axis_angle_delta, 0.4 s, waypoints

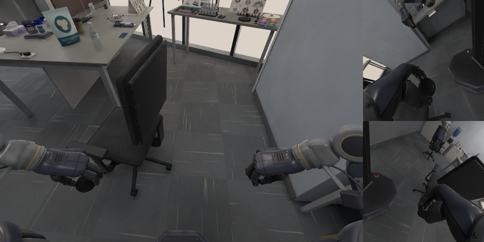R 290 -231 154, 0 0 -100, 17 99 0, 4, tips 15 35 125, 24 54 125, 6 54 125, -10 43 56, -22 42 51. L 289 287 154, 1 0 -100, -18 98 0, 49, tips 15 -14 124, 24 -79 126, 6 -79 125, -10 -42 56, -22 -41 51. Base. Head 0 48. Camera 110 -1 619, 67 0 -74, 0 -100 0

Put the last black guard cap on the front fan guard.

right position: 0.0 0.2 0.1; rotation: -0.99 0.09 0.04 0.2; gripper: 0.0; thumb: 0.1 0.7 -0.2; index: -0.1 -0.4 -0.2; middle: 0.0 -0.3 -0.1; ring: 0.0 0.0 0.0; little: 0.1 0.0 0.0
left position: 0.0 0.2 -0.1; rotation: -1.00 0.05 0.02 0.2; gripper: 3.4; thumb: 0.1 -1.5 -0.2; index: -0.1 0.7 0.0; middle: 0.0 0.7 -0.1; ring: 0.0 0.0 0.0; little: 0.1 0.1 0.0
base: 0.5 -2.3 2.7
head: -0.1 0.0
